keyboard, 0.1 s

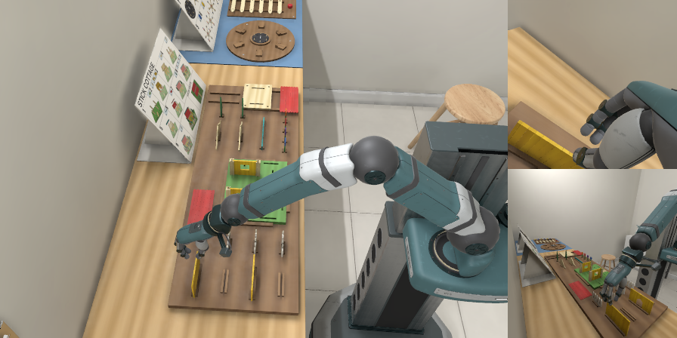R -157 1135 657, -3 100 -4, -99 -3 16, 16, tips 15 31 124, 21 62 125, 4 62 125. Base. Camera 1258, 1 76 65, 100 -1 0

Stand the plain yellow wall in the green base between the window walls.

> s2 i1 q1
